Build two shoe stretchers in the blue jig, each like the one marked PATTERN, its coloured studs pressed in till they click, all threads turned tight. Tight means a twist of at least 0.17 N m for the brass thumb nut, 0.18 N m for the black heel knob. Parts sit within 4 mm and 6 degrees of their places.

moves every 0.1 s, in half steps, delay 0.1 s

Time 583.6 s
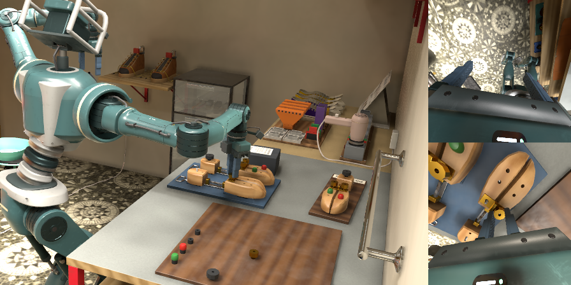C519 R530663645499600501544501410022e496612577 L385607754500600499570500428110e311562747

R500500500499606498500
R500500500499608498500
R500500500497610499500
R500500500497608499500
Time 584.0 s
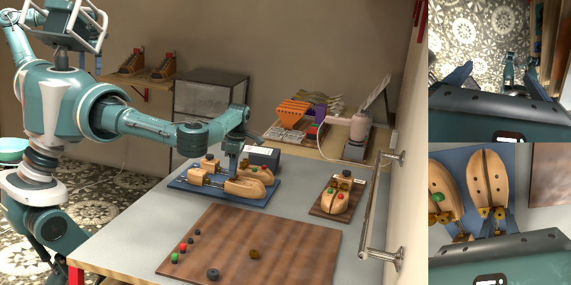C519 R530663645499600501467501406022e496612577 L385607754500600499570500428110e311562747

R500500500497602499500
R500500500500566500500
hold
R500500500500506500500
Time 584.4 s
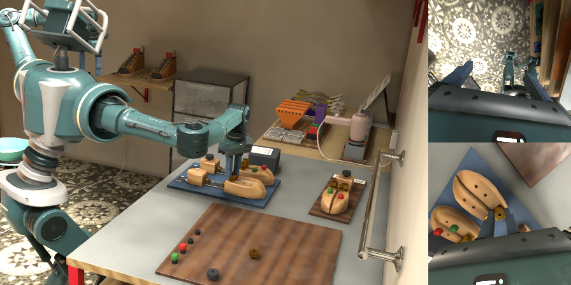C519 R530663645499600500422500438022e496612577 L385607754500600499570500428110e311562747

hold
hold
R500500500500502500513
hold
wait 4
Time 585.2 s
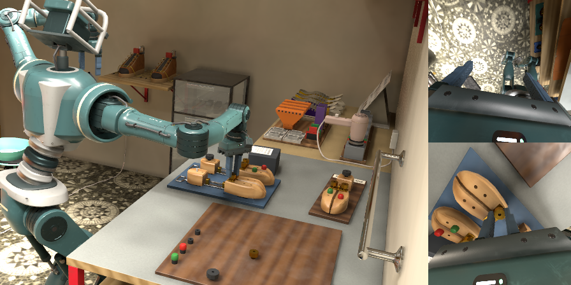C519 R530663645499600500421499439025e496612577 L385607754500600499570500428110e311562747

hold
hold
R500498500
R501478494500494500500
R503460482500484500500
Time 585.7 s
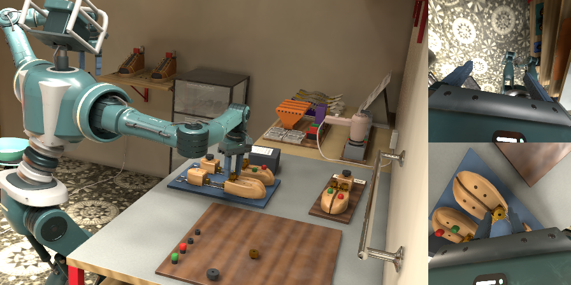C519 R530663645499600500421499439035e496612577 L385607754500600499570500428110e311562747

R507458444500466500500
R511468405501448502500
R514482384501438502500
R516492376500434500500e442494435
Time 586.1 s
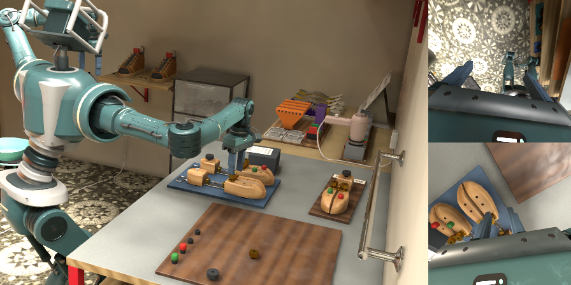C519 R532655630499600501442500419035e491610570 L385607754500600499570500428110e311562747

R517498373500432500500e441500438
R516500372500432500500e442500447
R517500373500432500500e448498455
R517500373500432500500e453500463
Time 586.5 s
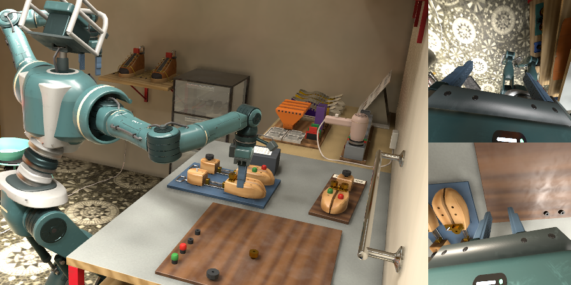C519 R535654603500600501487501401035e479609557 L385607754500600499570500428110e311563747

R515500374498432501500
R516500372498432501500
R516502372500432500500
R516504376500432500500
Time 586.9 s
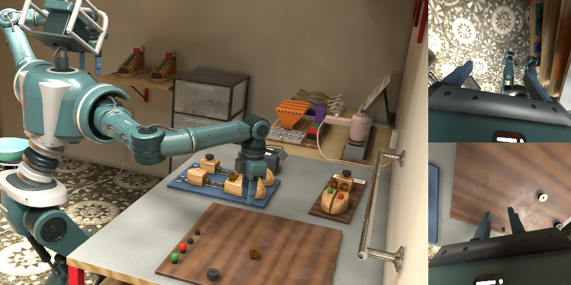C519 R539654576499600500536500407035e470609551 L385607754500600499570500428110e311562747

R515518379500432500500e488504493
R513534390500434500500
R511552413500442500500
R508562442497450499500
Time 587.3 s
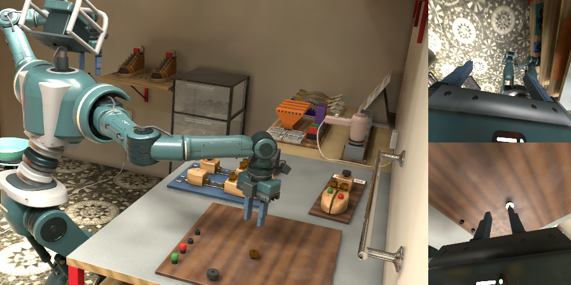C519 R542659551500600501575501433035e467609549 L385607754500600499570500428110e311562747

R505558471497462499500
R502544489499474498500
R501524497500486500500
hold
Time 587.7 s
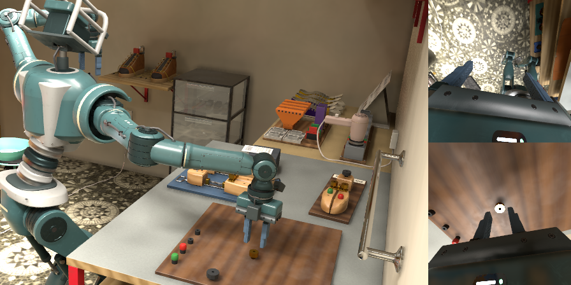C519 R543670546500600500589500454035e468609550 L385607754500600499570500428110e311562747

hold
hold
R501514502
R501528502
R501532502
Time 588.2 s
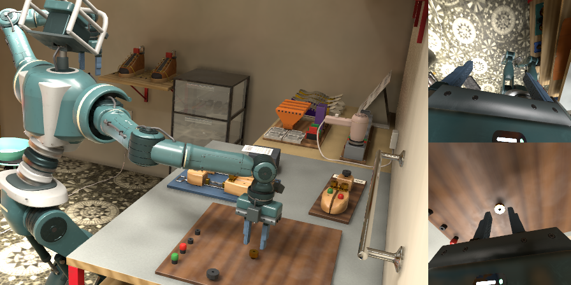C519 R543672546500600500589500454035e468609550 L385607754500600499570500428110e311562747

R500526500
R500516500
hold
hold
